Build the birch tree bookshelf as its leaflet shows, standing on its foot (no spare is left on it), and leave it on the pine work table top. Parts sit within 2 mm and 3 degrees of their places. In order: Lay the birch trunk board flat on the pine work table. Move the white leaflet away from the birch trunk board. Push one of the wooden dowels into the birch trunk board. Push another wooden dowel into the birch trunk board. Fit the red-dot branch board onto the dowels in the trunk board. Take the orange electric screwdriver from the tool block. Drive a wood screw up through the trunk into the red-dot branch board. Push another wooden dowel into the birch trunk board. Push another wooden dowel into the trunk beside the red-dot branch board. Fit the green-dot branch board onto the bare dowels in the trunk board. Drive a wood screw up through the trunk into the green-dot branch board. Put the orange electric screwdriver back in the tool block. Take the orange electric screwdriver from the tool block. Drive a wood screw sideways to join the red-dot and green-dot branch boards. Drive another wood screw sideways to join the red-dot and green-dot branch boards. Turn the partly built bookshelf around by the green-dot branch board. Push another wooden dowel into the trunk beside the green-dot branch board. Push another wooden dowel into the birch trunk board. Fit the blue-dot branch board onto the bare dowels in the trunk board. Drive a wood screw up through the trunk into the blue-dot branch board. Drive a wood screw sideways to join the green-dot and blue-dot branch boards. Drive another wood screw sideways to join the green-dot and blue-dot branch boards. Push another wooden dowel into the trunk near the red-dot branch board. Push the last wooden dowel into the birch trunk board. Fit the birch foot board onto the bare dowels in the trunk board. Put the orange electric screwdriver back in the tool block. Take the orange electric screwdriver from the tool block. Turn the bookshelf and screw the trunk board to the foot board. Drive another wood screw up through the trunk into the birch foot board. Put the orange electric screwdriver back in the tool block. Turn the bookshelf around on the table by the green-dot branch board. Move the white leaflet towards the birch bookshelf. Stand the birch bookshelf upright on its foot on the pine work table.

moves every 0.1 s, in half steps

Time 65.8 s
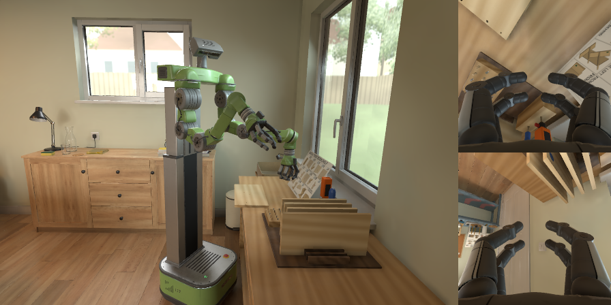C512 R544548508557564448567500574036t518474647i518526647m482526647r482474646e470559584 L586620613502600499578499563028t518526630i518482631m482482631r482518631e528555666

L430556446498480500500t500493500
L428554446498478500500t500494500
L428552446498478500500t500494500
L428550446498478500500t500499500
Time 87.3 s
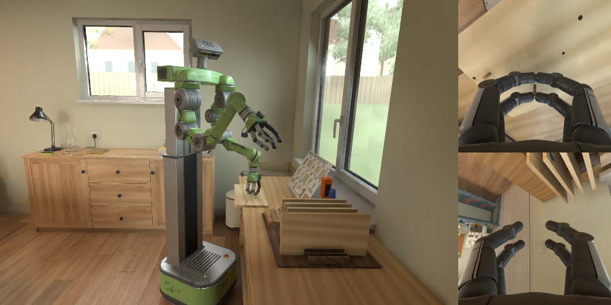C512 R544548508557564448567500574036t518474647i518526647m482526647r482474646e470559583 L541652641503600498551500586000t518508630i518495630m482492631r482509631e492569700

L500506502
hold
L498502500
L498502502
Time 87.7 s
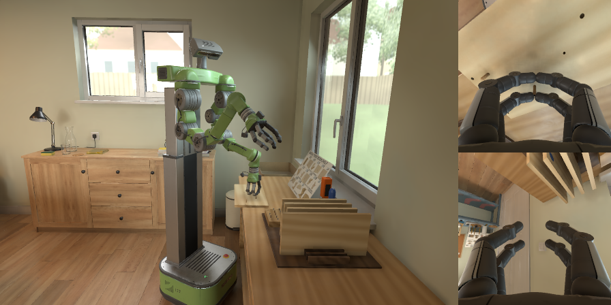C512 R544548508557564448567500574036t518474647i518526647m482526647r482474646e470559583 L542653641503600498550500586000t518508630i518495630m482492631r482509631e492570700

hold
hold
L498502502
L498504502
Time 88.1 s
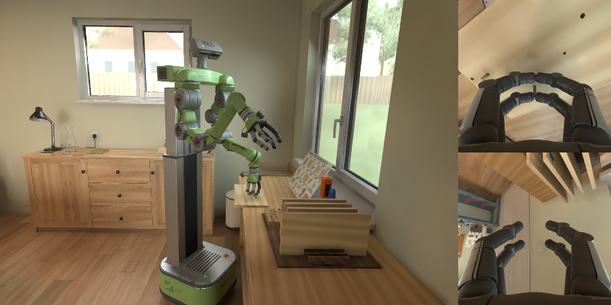C512 R544548508557564448567500574036t518474647i518526647m482526647r482474646e470559583 L542653641503600498550501586000t518508630i518495630m482492631r482509631e492570700

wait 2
Lt500501500i500499500m500501499r500498499
Lt500504500i500494500m500497499r500502499
L498502502t500506501i500492501m500494500r500505500
Li500492500m500493500r500506500
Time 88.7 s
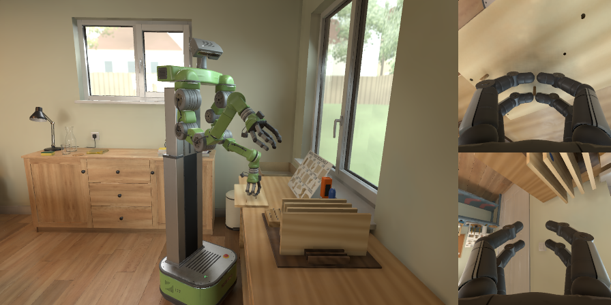C512 R544548508557564448567500574036t518474647i518526647m482526647r482474646e470559583 L541654641503600498550500586005t518511630i518490630m482490630r482510630e492570700

Li500495501m500495501
Lt500501500
hold
hold
L498496502
